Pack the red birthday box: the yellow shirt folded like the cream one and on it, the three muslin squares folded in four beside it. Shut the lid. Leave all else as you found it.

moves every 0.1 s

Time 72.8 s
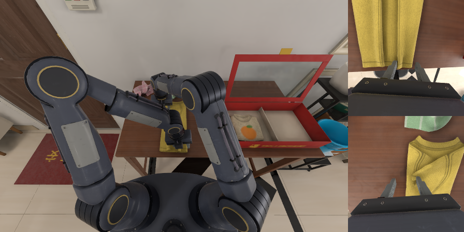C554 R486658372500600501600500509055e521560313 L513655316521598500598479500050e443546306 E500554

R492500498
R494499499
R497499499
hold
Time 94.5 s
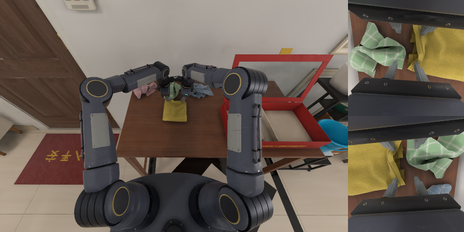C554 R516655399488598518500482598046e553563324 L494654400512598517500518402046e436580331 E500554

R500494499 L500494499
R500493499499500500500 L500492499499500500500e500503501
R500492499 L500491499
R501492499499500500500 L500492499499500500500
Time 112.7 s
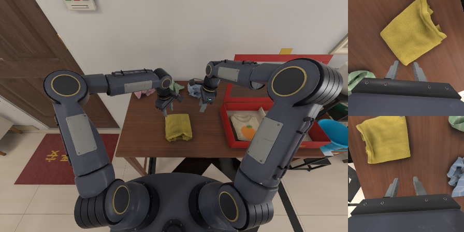C554 R539641366488599492500508600040e570547305 L494646362508600499443504418040e427566321 E500554

R487504497 L498500501496486500500
R487504498498500500500 L498501500495487500500
R486505498 L498501500495487501500
R487505498499500501500 L498501500496488501500
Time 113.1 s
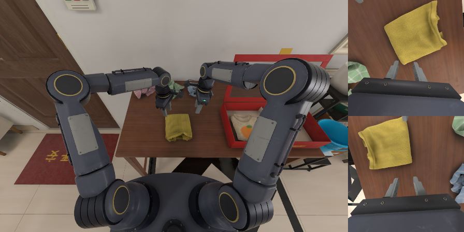C554 R534643365488599489500511599040e567548308 L494647363509599494459498409040e428566321 E500554

R487505497498500501500 L499501500496489500500
R487504498 L499502500496489500500e500506505
R487504498499500500500 L499502500496490501500
R489504498499500500500 L499502500497491500500
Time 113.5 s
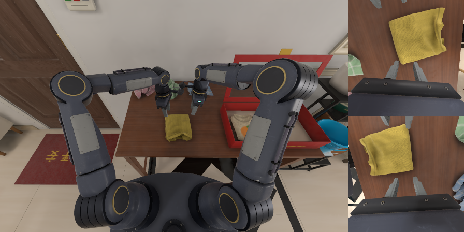C554 R528646365488598486500514599040e564550310 L493648363509599489476491403040e429568323 E500554

R490504498499500500500 L499502499497492500500
R490504498499500500500 L499502499497492500500
R490504499499500500500 L500501500497493501500
R491504499499500500500 L500501500497493501500
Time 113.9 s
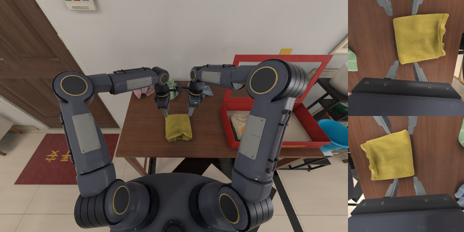C554 R524648364488598485500516599040e562551312 L493649363510598485488487402040e429569323 E500554

R492503499 L500502499498494500500
R492503498499500500500 L499502499498494500500
R492503498 L499501499498495500500
R493502499 L500501500498495500500
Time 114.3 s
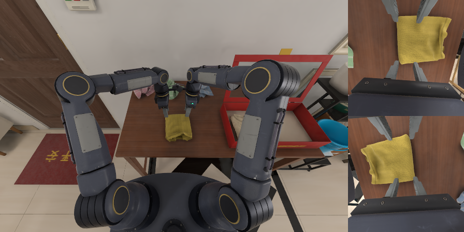C554 R520650364488598483500517599040e560553314 L493650363512598483497483401040e429569324 E500554

R496501499500500500500
hold
hold
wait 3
R501499500
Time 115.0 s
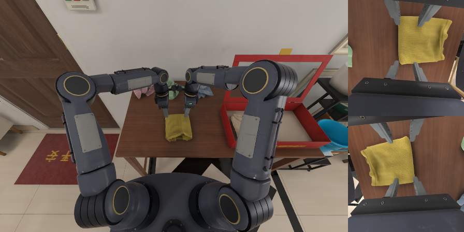C554 R519650364488598483500517599040e559553314 L493651363512598482499482402040e430570324 E500554

hold
hold
R500500499
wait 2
R500502499 L501501499
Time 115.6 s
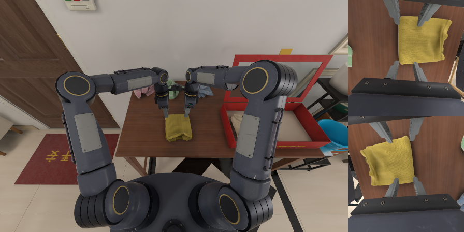C554 R519650364488598483500517599040e559553315 L493651363512598482499482402040e430570324 E500554

R500504500 L501504499
R500507501 L501507499
R500509501 L502509499
R499511501 L502511499500499500500
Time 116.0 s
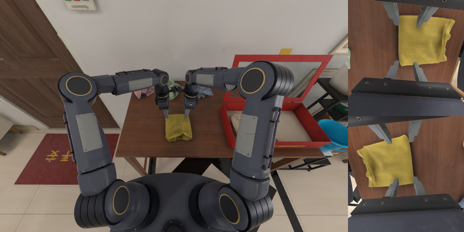C554 R519653365488598483500517599040e559554316 L493653364512598482499482402040e430571325 E500554

R499512501 L503512500
R499512501 L502511500501500500500
R500510501 L502510499
R500508501 L502507499
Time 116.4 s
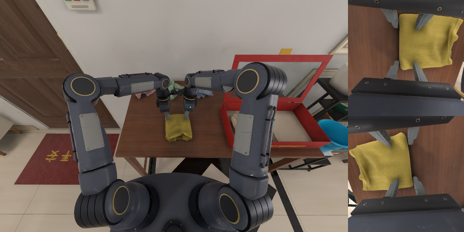C554 R519659365488598483500517599040e558557319 L494659364512598483500483401040e431573326 E500554

R500505501 L501505500
R500503500
hold
hold
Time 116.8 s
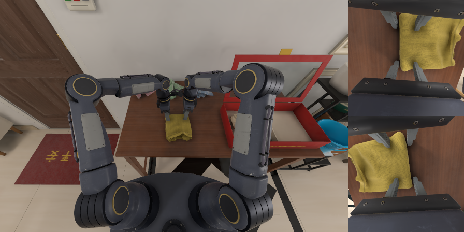C554 R519660366488598483500517599040e558558319 L494660364512598483500483401040e431574327 E500554

R500499499
L500500499
R500500499 L500501499
R500502499 L501502498
R500503498 L501502498
R500502498 L501503499
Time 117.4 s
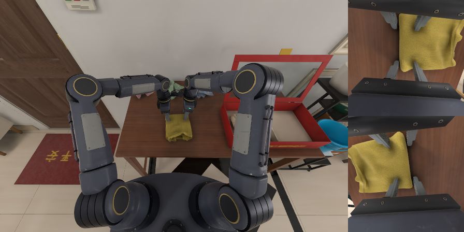C554 R519661366488598483500517599040e558558320 L494661364512598483500483401040e431574327 E500554

R500502499 L500503499
L500502499
R500502499
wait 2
R500502498500500500491 L500502498500500500491
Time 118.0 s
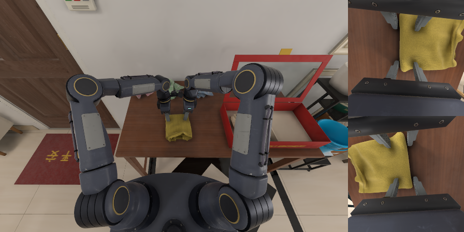C554 R519661366488598483500517599039e558558320 L495661364512598483500483401040e431574328 E500554

R500502497 L500502497
R500502496 L500502496
R500502495 L500502495
R500501497500500500491 L500502494
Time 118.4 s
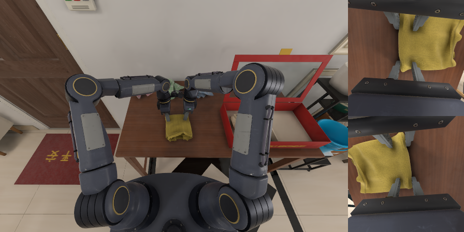C554 R519661365488598483500518598024e558558320 L495661363512598483500483401031e431574327 E500554

R500502496 L500501496500499500491
R500502496500500500491 L500501496
R500502496 L500502496500500500491
R500502497501500500493 L500502496
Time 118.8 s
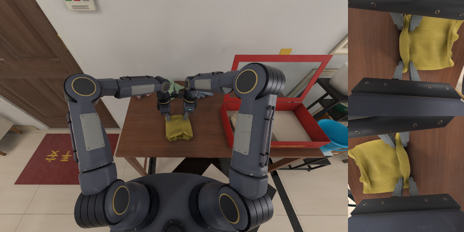C554 R519661364488598482500518598009e558558319 L495661362512598483500483401015e431573327 E500554

R500502496 L500502496500500500493
R500502496500500500497
L500501498500500500496
R501502498
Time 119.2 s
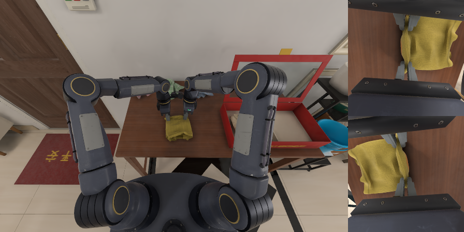C554 R519661363488598483500518598007e558557319 L495661361513598483500483402008e431573326 E500554

L500502498
R501502498500500500497
L500502498500500501497
hold
L500502499500501500497
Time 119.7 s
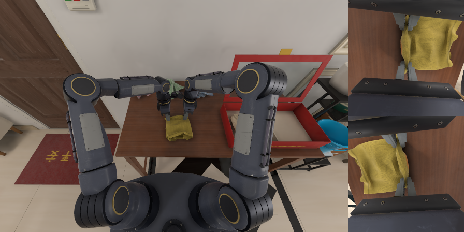C554 R519661363487598483500517598007e558557319 L495661361512598483501483401007e431573326 E500554

hold
L500502498500500500500
hold
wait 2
R500499498501500500500 L500499498501500500500
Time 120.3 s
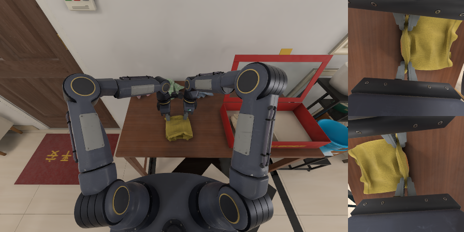C554 R519661363487598483500517598007e558557319 L495661361512598483500483401007e431573326 E500554

R500497497 L500496497
R501495496501500499500 L500494497501501500500
R501492497502500499500 L500492497502501500500
R500490497 L500491497
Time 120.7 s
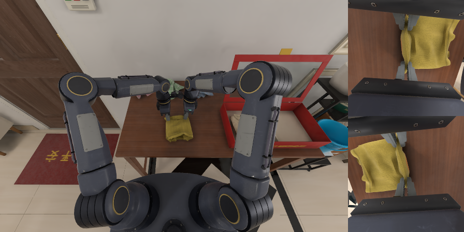C554 R519658362488598485500515599006e559555316 L495658360512598485500485401007e430571325 E500554

R500489496502500500500 L500489496502500500500
R500488495503500500500 L500488495502500500500
R500486495503500500500 L500486495503500500500
R500485493503501500500 L500484494503500501500
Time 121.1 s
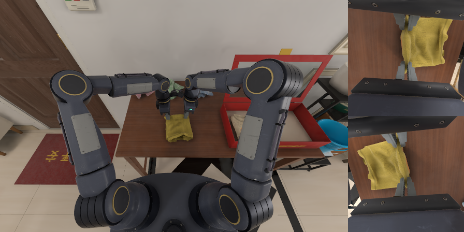C554 R519653360488599488500512599006e560551312 L495653358512599488500488401007e429566322 E500554

R500483492503501500500 L500482492503500501500
R500479489504500500500 L500479489504501500500
R499477487504500500500 L500477487504501500500
R500474484504500500500 L500474484504500500500
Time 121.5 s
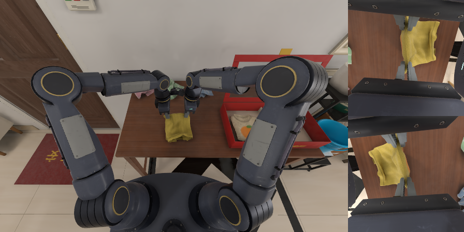C554 R519644355488599494501506600006e562545305 L495644354512599494500494400007e428559316 E500554

R500472482504500500500 L500473483505500500500
R500469481505500500500 L500470482505500500500
R500468481505500500500 L500468483505500500500
R500468482504500500500 L501467484504500500500e494485477
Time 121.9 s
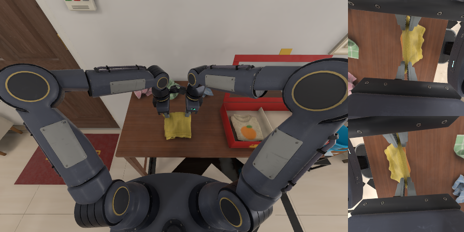C554 R519633349488599500501500600006e566538292 L495633347512599500500501400007e426550305 E500554

R499466483504500500500 L500466485504500500500
R500465485504500499500 L500465487504500500500
R500465489504500499500 L500465490504500500500
R500470494503500500500 L500470494503500500500
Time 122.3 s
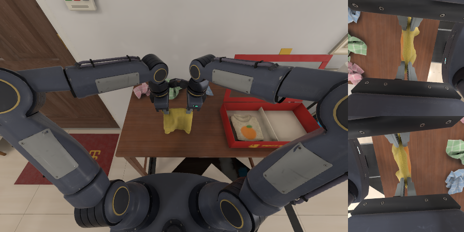C554 R519618343488599506501494600006e570534280 L495618342512599507500507400007e424544295 E500554

R499472498502500500500 L500472498502501500500
R500475499502500500500 L500475500502501500500
R500476500503500500500 L500476500502500500500
R500478500 L500478500502500500500
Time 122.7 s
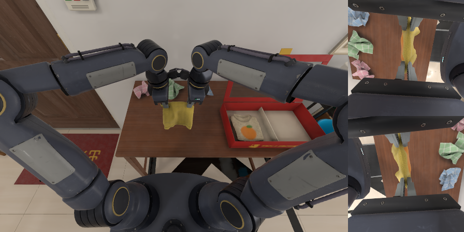C554 R518606343488599510500490599006e572533276 L495606342512599510500510400007e425542291 E500554

R500481501502500500500 L500481501502500500500
R500483502 L500483502502500500500
R501485501502500500500 L500485502502500500500
R500487501 L500487502
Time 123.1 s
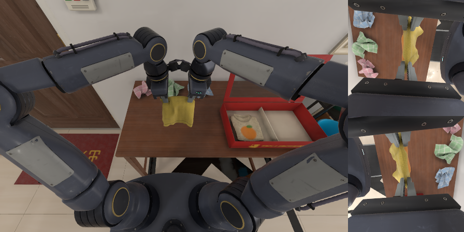C554 R519599343488599512500488599006e572533274 L494599343512599512500512401007e425541289 E500554

R500488501501500500500 L500488502502500500500
R500489502501500500500 L499489503
R500490502 L499491502
R500494501501500500500 L500495501
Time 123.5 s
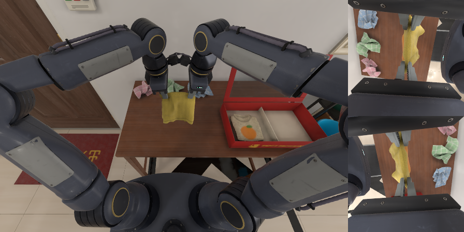C554 R519594345488598513500487599006e572533274 L494595345512598514500514401007e425540289 E500554

hold
L500499499
L500499499501500500500
hold
